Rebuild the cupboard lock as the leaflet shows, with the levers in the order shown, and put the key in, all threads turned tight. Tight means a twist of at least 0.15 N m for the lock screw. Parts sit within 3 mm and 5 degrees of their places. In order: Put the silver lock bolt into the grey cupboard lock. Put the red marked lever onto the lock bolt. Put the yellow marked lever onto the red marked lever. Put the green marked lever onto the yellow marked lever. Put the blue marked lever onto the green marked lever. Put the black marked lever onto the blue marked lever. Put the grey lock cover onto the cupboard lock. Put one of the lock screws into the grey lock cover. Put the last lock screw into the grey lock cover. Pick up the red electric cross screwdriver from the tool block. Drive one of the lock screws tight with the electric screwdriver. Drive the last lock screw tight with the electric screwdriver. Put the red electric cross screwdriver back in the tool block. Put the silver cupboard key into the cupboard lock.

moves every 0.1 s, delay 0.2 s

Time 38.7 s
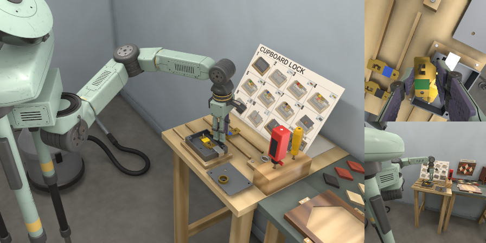C535 R530713531505600500435503424036e447663574

R486509500500514503500
R493507500
R497502500500502501500
hold
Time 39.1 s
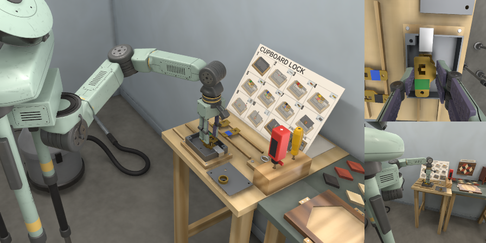C535 R522716531500600500416500446036e444665576

hold
R501503500
R501506499
R500508499500500499500
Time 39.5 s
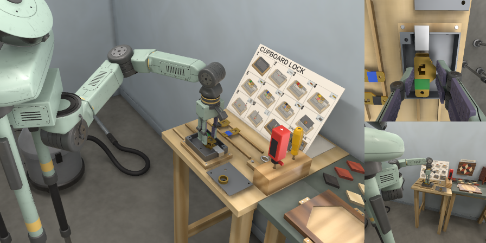C535 R521716531499600500415499447036e444665576

R500508500
R500507501
R500507500
hold
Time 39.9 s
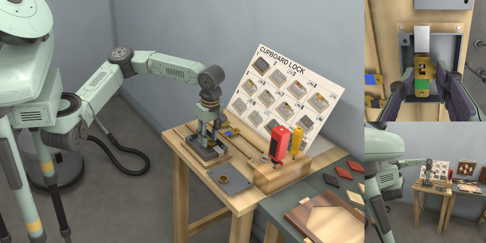C535 R522719531500600500415500447036e444667576

hold
hold
R500501500500500500510
R500501500500500500506
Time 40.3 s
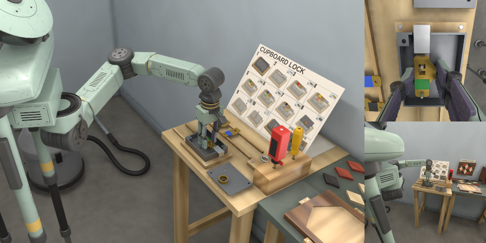C535 R521720531500600500415500447036e444667577

hold
hold
hold
hold
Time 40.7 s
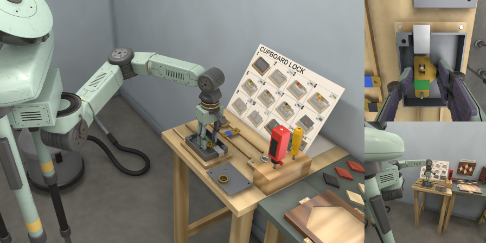C535 R521721531500600500415500447043e444667577

R500489500
R501479501500499500500
R504477503500494500500
R507484506500488500500
R509492509500484500500
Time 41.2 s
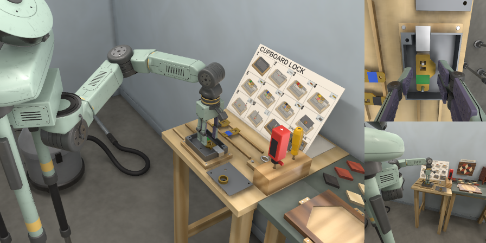C535 R522714531500600500417500444043e444664576

R511498511500481500500
R514502514500475500500
R518504517500469500500
R522505522500462500500
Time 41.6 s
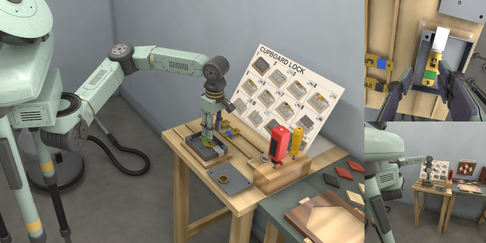C535 R527712536500600500436500423043e445662574

R525505525500456500500
R527505526500454500500
R526505524500456500500
R522504521500461500500
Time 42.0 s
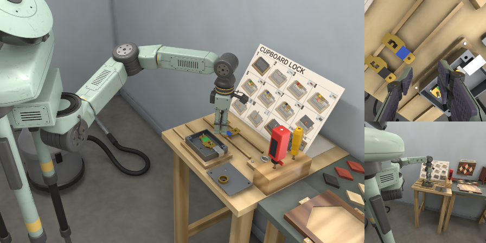C535 R537714546500600499492499400043e451661571

R519504519501467499500
R515504515501474499500
R511506511501480500500
R508510507500487500500
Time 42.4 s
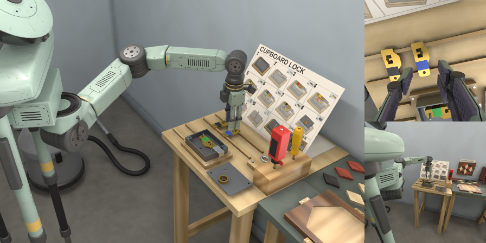C535 R545716554500600499541499409043e456661568

R505513504500492499500
R502509502500496499500
R500503501
hold
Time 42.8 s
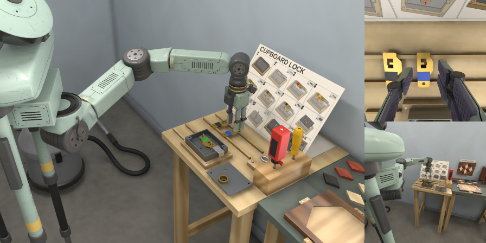C535 R548720556500600499554499416043e458663567

hold
R501507500
R501513500501501500500
R501515499
R500513499
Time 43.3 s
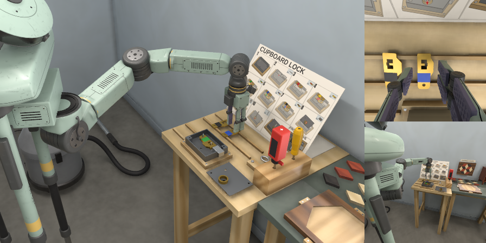C535 R548723556501600500553500415043e458664567

R500508500
hold
hold
hold
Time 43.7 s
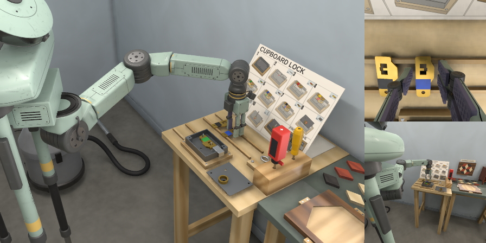C535 R548726556500600500553500415043e458666568

R500501500500500501478
hold
hold
hold
hold
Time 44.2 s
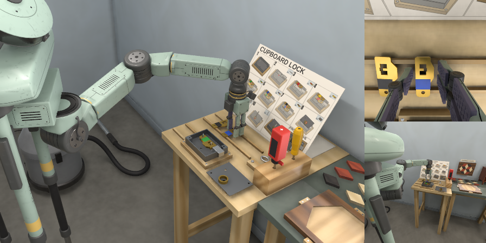C535 R548726556500600500553500415035e458666567

hold
hold
hold
hold
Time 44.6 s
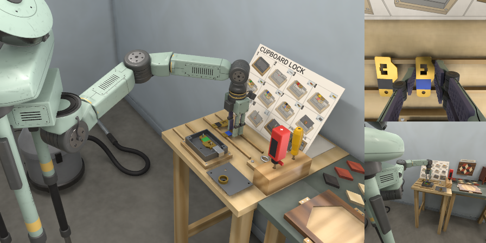C535 R548726556500600500553500415031e458666567

hold
R500489501
R499478500500501500500
R494470494500510500500
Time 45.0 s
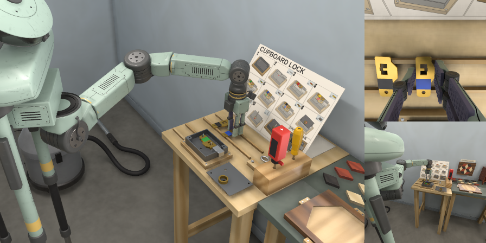C535 R548725556500600500553500415031e458665567

R487472488500521500500
R483481483500530500500
R480492481500535500500
R479499480500536500500
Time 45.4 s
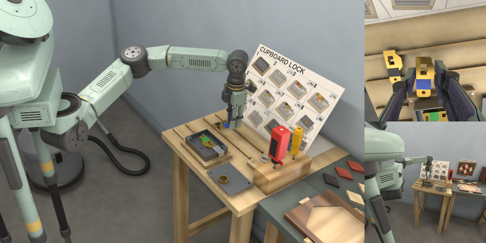C535 R543714552500600500528500404031e454660568

R479500480499537501500
R479500480499537501500
R479499480499537501500
R478500480500538501500
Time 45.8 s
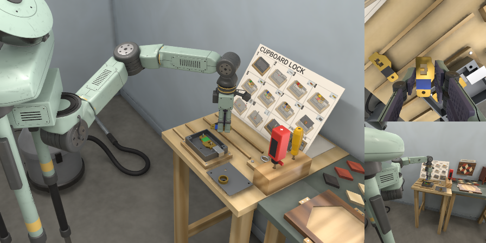C535 R535714543500600500475500403031e449660572

R479499480500537500500
R481500482499533500500
R485500485499527501500
R489504489500520501500
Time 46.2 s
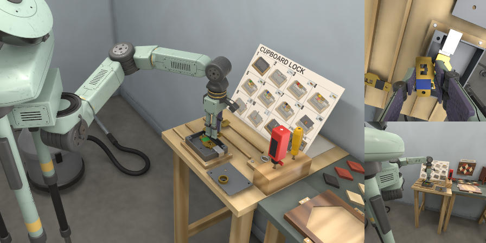C535 R526713535501600500429500429031e444662575

R492508493500514500500
R495507497
R499502499
R500500499500500501500
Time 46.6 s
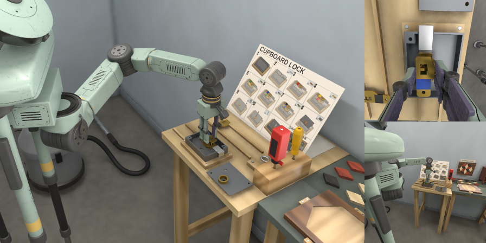C535 R522716532500600499416500446031e443664576

hold
hold
R501503500
R501507499501501500500
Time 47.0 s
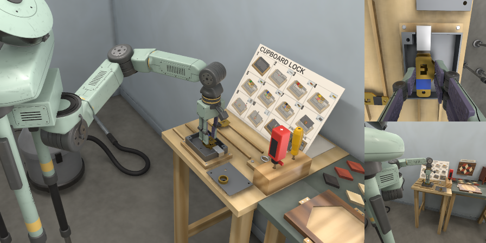C535 R522716531499600499415499447031e444664576

R501509499
R500509500
R500506500
hold
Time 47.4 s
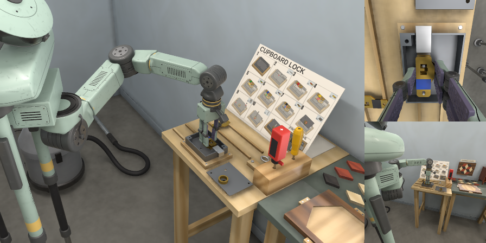C535 R522719531499600500415500447031e444665576

hold
R500500500500500500510
R500500500500500500506
hold
hold
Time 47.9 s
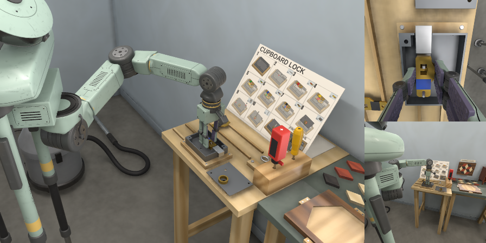C535 R522720531500600500415500447033e444666576

hold
hold
R500489501500499500500e500500500
R501479502500498500508e500493498
R504479507500492500500e499491498
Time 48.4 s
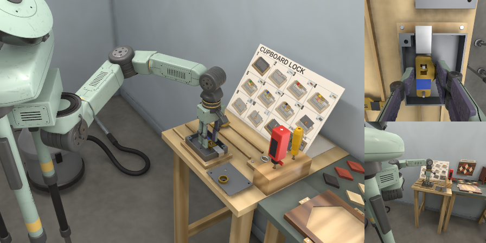C535 R522719531499600500415500447037e444666576

R506487513500485500500e499492498
R508495518500479500500
R510501523500474500500
R513504529500467500500
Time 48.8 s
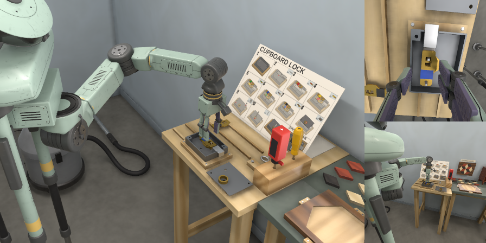C535 R524712535499600500424500435045e444662575

R516505536500459500500
R518505541500454499500
R518505543501452499500
R517505541501454500500
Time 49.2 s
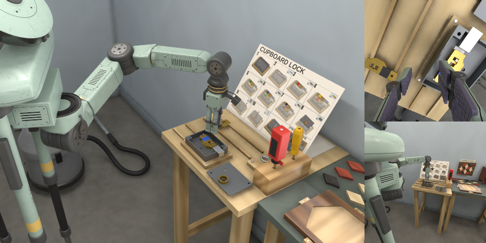C535 R530713548499600499467499406045e444662575

R515505534500461500500
R512505527500469499500
R509506520501477499500
R506510513501485500500
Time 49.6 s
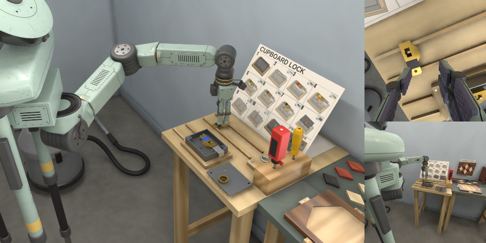C535 R537716566500600499534499406045e447662573

R504514507501491500500
R502510503500496500500
hold
R500500500
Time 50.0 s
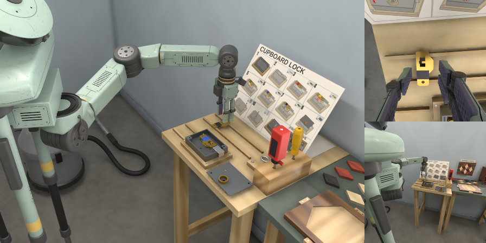C535 R539720570500600500548500413045e449664573

hold
R500501500
R500507500501500499500
R500512500
R500515500
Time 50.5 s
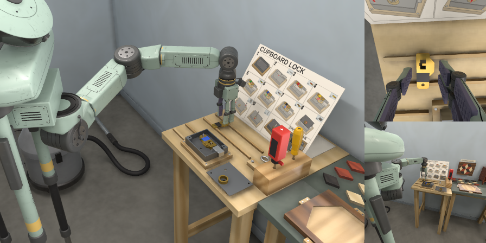C535 R539721570500600499549499413045e449664573

R501513500500501500500
hold
R500502499
hold
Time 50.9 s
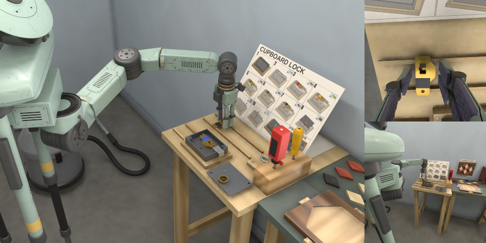C535 R539726570501600500548500412045e449666574

hold
R500500500500500500479
hold
hold
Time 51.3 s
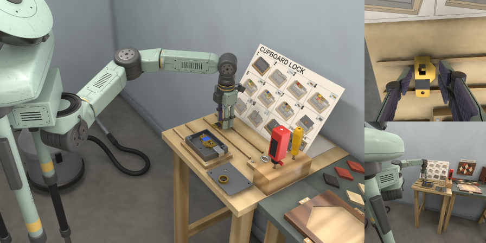C535 R539726570501600500548500412045e449666574

hold
hold
hold
hold
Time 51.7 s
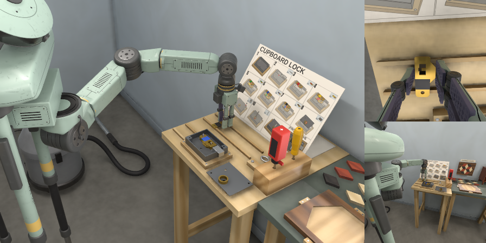C535 R539726569501600500548500412035e448666574

hold
hold
hold
R500490500
R500478499500501501500
